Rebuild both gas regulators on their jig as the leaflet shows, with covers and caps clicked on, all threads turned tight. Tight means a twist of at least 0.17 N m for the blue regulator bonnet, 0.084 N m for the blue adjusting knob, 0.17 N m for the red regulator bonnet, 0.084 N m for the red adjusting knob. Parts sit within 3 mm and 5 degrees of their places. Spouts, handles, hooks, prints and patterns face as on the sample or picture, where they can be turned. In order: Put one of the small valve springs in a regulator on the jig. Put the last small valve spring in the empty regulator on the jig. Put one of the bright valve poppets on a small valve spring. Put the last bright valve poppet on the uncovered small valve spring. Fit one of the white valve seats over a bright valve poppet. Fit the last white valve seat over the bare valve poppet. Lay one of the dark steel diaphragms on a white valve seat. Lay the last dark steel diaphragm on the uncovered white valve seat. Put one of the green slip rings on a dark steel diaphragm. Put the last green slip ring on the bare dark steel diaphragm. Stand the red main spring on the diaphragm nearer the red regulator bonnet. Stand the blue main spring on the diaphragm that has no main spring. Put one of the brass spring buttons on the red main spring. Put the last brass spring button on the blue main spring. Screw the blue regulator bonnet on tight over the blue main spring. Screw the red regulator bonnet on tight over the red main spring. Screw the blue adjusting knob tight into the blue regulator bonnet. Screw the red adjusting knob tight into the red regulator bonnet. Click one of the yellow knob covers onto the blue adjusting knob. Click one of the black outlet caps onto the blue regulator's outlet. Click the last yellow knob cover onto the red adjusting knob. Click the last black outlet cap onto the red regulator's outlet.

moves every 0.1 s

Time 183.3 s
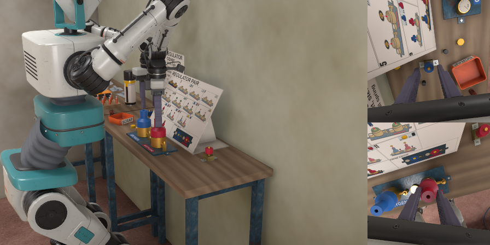C519 R478635642500600500517500401038e492522584 L463643723500600500412500452042e393563747

R500500500500446500500
R500500500500446500500
R500500500500446500500e511513495
R500500500500446500500
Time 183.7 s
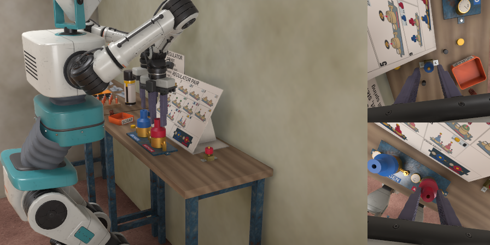C519 R478635642500600500584500446038e499529581 L463643723500600500412500452042e394563747

R500500500500446500500
R500501500500446500500
R500501500500446500500e507512496
R499500500500446500500
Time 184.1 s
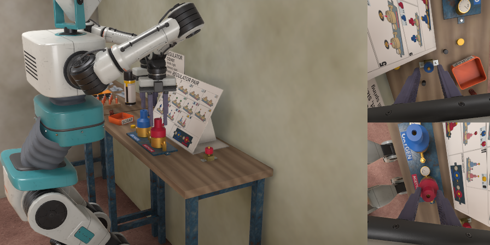C519 R478635642501600500597499525038e503536579 L463643723500600500412500452042e394563747

R500499500500446500500
R500500500500445500500e506511498
R500500500500446500500
R500500500499446500500
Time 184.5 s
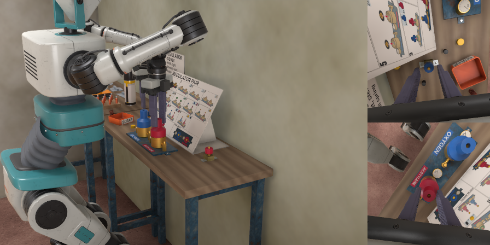C519 R478635642500600500547499589038e506541577 L463643723500600500412500452042e394563747

R500501500499446500500e504510500
R500500501500446500500
R500500500500446500500
R500500500500445500500e503508498
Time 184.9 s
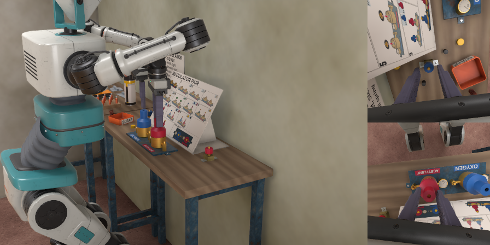C519 R478635642500600500466500594038e508546577 L463643723500600500412500452042e394563747

R500500500500445500500
R500500500500446500500
R500501500499448500482e503506500
R500500500500457500500
